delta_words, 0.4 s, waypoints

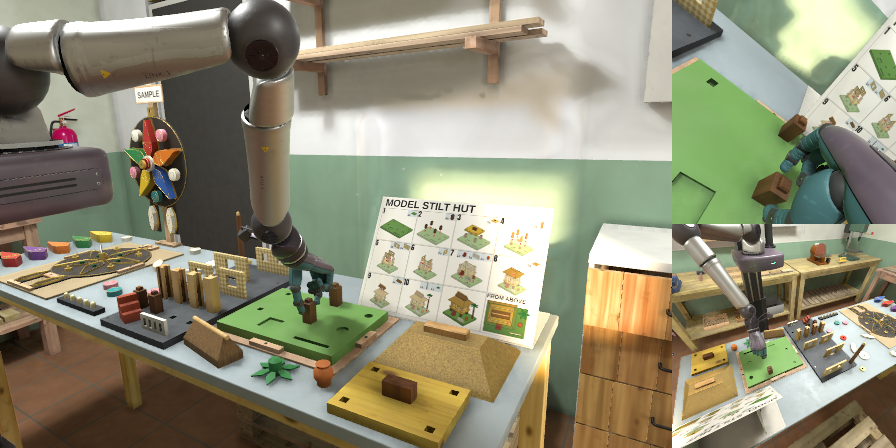R -75 401 946, 1 100 1, 57 -1 82, 24, tips 15 20 124, 15 74 126, 6 43 72, -10 40 63, -22 39 57. Base. Camera 455, -1 23 97, 100 4 0

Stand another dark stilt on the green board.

R left 34 up 46 away 12 ccw 1 close 1t500500500i501500500m500500501r500500503l501500503 B499500500
